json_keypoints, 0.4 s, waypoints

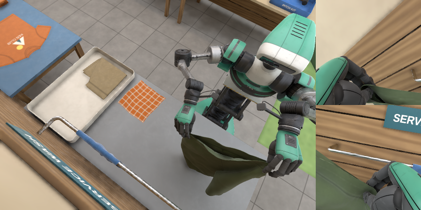R 646 -174 446, 39 49 -78, 91 -13 38, 0, tips 15 49 120, 19 60 126, 3 57 124, -13 52 122, -28 54 109. L 663 92 625, 61 15 -78, -76 -16 -63, 0, tips 13 -48 121, 22 -53 125, 2 -55 125, -12 -48 122, -27 -50 109. Base. Camera 925 -212 1234, -37 -18 -91, -56 83 6
{"right": {"points": [599.2, -232.9, 538.9, 637.3, -172.4, 441.9, 655.6, -175.0, 449.6], "thumb": [15.1, 48.8, 120.2], "index": [19.4, 59.8, 126.0], "middle": [3.3, 56.9, 124.4], "ring": [-12.5, 52.0, 122.0], "little": [-27.8, 53.9, 109.3]}, "left": {"points": [590.1, 73.4, 718.1, 655.9, 90.3, 618.7, 671.1, 93.5, 631.3], "thumb": [13.2, -48.1, 120.8], "index": [22.2, -53.5, 125.3], "middle": [2.1, -55.1, 125.3], "ring": [-12.4, -48.3, 121.9], "little": [-27.2, -50.0, 109.3]}, "base": [0.0, 0.0, 0.000]}

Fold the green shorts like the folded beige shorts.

{"right": {"points": [607.3, -224.0, 579.2, 656.0, -183.2, 476.8, 673.5, -185.3, 486.3], "thumb": [20.1, 74.8, 104.1], "index": [19.9, 35.1, 115.2], "middle": [4.4, 47.3, 119.6], "ring": [-12.5, 51.9, 122.0], "little": [-27.7, 54.3, 109.3]}, "left": {"points": [601.3, 97.2, 701.2, 667.2, 111.4, 601.5, 682.5, 114.2, 614.0], "thumb": [19.7, -76.1, 103.3], "index": [19.1, -32.4, 114.7], "middle": [4.4, -43.2, 119.1], "ring": [-12.4, -48.4, 121.1]}, "base": [-0.1, 0.0, 0.000]}
